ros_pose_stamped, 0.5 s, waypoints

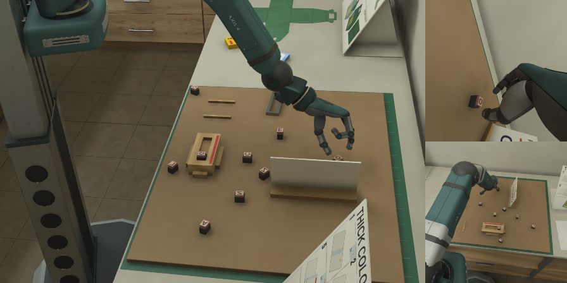R 690 -347 68, 11 -48 -87, 99 2 12, 23, tips 15 21 124, 16 73 125, 6 44 74. Base. Camera 282 -1461 960, 7 80 -59, 99 -13 -6
pose: {position: {x: 0.6900, y: -0.3472, z: 0.0676}, orientation: {x: 0.688, y: 0.680, z: -0.131, w: 0.217}}
gripper: {position: 0.0226}
thumb: {thumb_x: 0.0146, thumb_y: 0.0209, thumb_z: 0.1242}
index: {index_x: 0.0155, index_y: 0.0732, index_z: 0.1252}
middle: {middle_x: 0.0058, middle_y: 0.0438, middle_z: 0.0745}
base: {forward: 0.0000, left: 0.0000, turn_left: 0.000}

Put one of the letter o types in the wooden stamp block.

pose: {position: {x: 0.6900, y: -0.3468, z: 0.0601}, orientation: {x: 0.595, y: 0.733, z: -0.209, w: 0.255}}
gripper: {position: 0.0229}
thumb: {thumb_x: 0.0147, thumb_y: 0.0206, thumb_z: 0.1242}
index: {index_x: 0.0146, index_y: 0.0729, index_z: 0.1251}
middle: {middle_x: 0.0062, middle_y: 0.0438, middle_z: 0.0742}
